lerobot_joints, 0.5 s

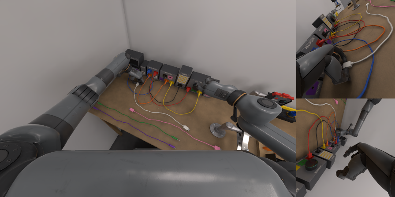R joints -53 70 16 137 -28 2 12, 448 -298 1046, 91 -19 -38, 22 98 2, 29, tips 25 14 124, 27 85 125, 6 35 77, -12 33 68. L joints 53 20 -36 48 84 -77 -77, 636 76 819, -3 -4 -100, 9 99 -5, 7, tips 17 -28 107, 25 -60 109, 6 -44 75, -13 -41 67. Torso joints 687. Base. Head 0 58. Camera 119 0 1427, 53 0 -85, 0 -100 0
{"right_j1.pos": -52.8, "right_j2.pos": 69.7, "right_j3.pos": 16.1, "right_j4.pos": 137.4, "right_j5.pos": -28.4, "right_j6.pos": 1.9, "right_j7.pos": 11.9, "right_grip.pos": 30, "right_thumb_x.pos": 24.9, "right_thumb_y.pos": 14.2, "right_thumb_z.pos": 123.8, "right_index_x.pos": 27.0, "right_index_y.pos": 84.5, "right_index_z.pos": 125.1, "right_middle_x.pos": 5.6, "right_middle_y.pos": 34.9, "right_middle_z.pos": 76.7, "right_ring_x.pos": -12.4, "right_ring_y.pos": 32.9, "right_ring_z.pos": 68.0, "left_j1.pos": 53.2, "left_j2.pos": 19.6, "left_j3.pos": -36.3, "left_j4.pos": 47.6, "left_j5.pos": 84.2, "left_j6.pos": -76.5, "left_j7.pos": -76.6, "left_grip.pos": 8, "left_thumb_x.pos": 17.2, "left_thumb_y.pos": -27.9, "left_thumb_z.pos": 107.3, "left_index_x.pos": 25.1, "left_index_y.pos": -59.6, "left_index_z.pos": 109.3, "left_middle_x.pos": 5.6, "left_middle_y.pos": -43.9, "left_middle_z.pos": 74.7, "left_ring_x.pos": -13.1, "left_ring_y.pos": -40.7, "left_ring_z.pos": 66.8, "t1.pos": 686.8, "forward.pos": 0.0, "left.pos": 0.0, "turn_left.pos": 0.0, "pan.pos": -0.1, "tilt.pos": 58.1}

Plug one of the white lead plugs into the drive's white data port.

{"right_j1.pos": -52.7, "right_j2.pos": 69.8, "right_j3.pos": 16.0, "right_j4.pos": 137.3, "right_j5.pos": -28.3, "right_j6.pos": 1.9, "right_j7.pos": 11.9, "right_grip.pos": 30, "right_thumb_x.pos": 24.9, "right_thumb_y.pos": 14.6, "right_thumb_z.pos": 123.9, "right_index_x.pos": 26.9, "right_index_y.pos": 84.7, "right_index_z.pos": 125.1, "right_middle_x.pos": 5.6, "right_middle_y.pos": 35.1, "right_middle_z.pos": 76.8, "right_ring_x.pos": -12.6, "right_ring_y.pos": 33.3, "right_ring_z.pos": 67.5, "left_j1.pos": 53.4, "left_j2.pos": 19.3, "left_j3.pos": -36.2, "left_j4.pos": 46.7, "left_j5.pos": 84.3, "left_j6.pos": -76.5, "left_j7.pos": -77.2, "left_grip.pos": 0, "left_thumb_x.pos": 18.3, "left_thumb_y.pos": -32.2, "left_thumb_z.pos": 106.1, "left_index_x.pos": 25.1, "left_index_y.pos": -55.6, "left_index_z.pos": 107.0, "left_middle_x.pos": 5.6, "left_middle_y.pos": -44.0, "left_middle_z.pos": 68.1, "left_ring_x.pos": -13.2, "left_ring_y.pos": -40.7, "left_ring_z.pos": 60.2, "t1.pos": 686.8, "forward.pos": 0.0, "left.pos": 0.0, "turn_left.pos": 0.0, "pan.pos": -0.1, "tilt.pos": 58.1}
